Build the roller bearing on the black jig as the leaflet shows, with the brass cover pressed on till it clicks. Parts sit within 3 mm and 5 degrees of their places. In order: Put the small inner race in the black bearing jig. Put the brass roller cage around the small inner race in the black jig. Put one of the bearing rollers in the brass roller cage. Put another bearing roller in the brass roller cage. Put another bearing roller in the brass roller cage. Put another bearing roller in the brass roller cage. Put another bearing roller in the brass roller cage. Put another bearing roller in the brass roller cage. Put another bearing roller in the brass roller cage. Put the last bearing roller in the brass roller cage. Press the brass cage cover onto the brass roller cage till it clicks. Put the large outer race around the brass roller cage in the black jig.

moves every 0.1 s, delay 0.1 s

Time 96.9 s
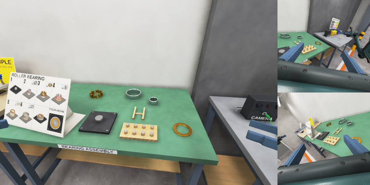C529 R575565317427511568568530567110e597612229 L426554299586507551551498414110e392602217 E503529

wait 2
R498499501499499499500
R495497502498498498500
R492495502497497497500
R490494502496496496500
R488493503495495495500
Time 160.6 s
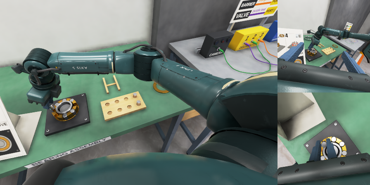C548 R409605327462592502505500600017e506557329 L399547247541507591591498459110e417595160 E469548

hold
hold
R499501501
R499502501
R499507500
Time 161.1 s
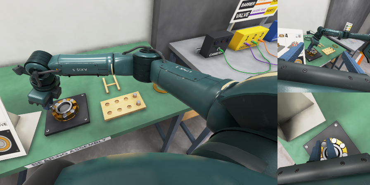C548 R408606327461592502505500600017e505558328 L399547247541507591591498459110e417595160 E469548

R500512500
R500514500
R500513500
R500509500
hold
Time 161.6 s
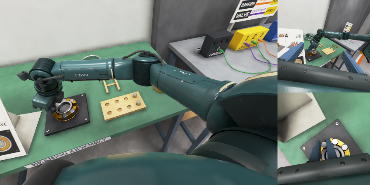C548 R408612327461592502505500600017e505560327 L399547247541507591591498459110e417595160 E469548

hold
R500501500500500500514
R500501500500500500507
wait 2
R500499500
R500493500
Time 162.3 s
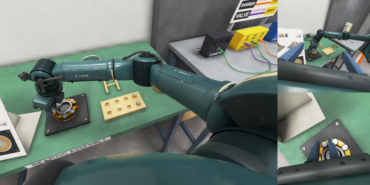C548 R408612327461592502505500600023e505561327 L399547247541507591591498459110e417595160 E469548

R502484501
R511475504500501500500
R522471507500503500509
R535478512500505500500
R545490515500506500500
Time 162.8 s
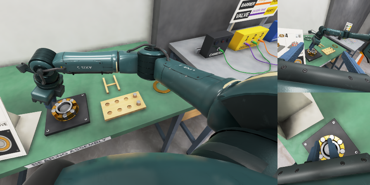C548 R413603329461592503507500600024e510557331 L399547247541507591591498459110e417595160 E469548

R550498516500507500500
R551501515499507499500
R551503515499506499500
R551504516500506500500
R551504516500507500500
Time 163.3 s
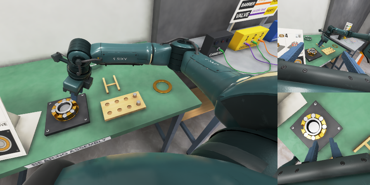C548 R439600337462592508519500598033e535557339 L399547247541507591591498459110e417595160 E469548

R551504516499507500500
R551504516499506499500
R551505516500506499500
R550506516500507500500
R550508516500507500500
